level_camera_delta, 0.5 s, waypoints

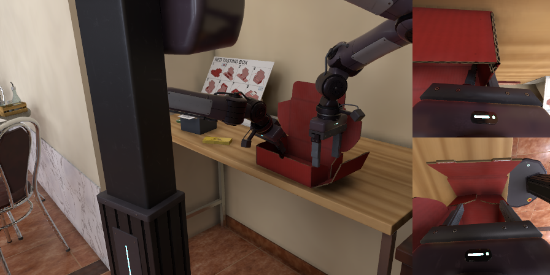R 319 405 922, 0 100 0, -78 0 -62, 84. L 224 447 1118, 47 79 39, -56 -7 82, 21. Base. Camera 481, -2 33 94, 100 6 0

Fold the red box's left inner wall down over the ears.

R500506498500500499499 L497499507499499499488 B500500500
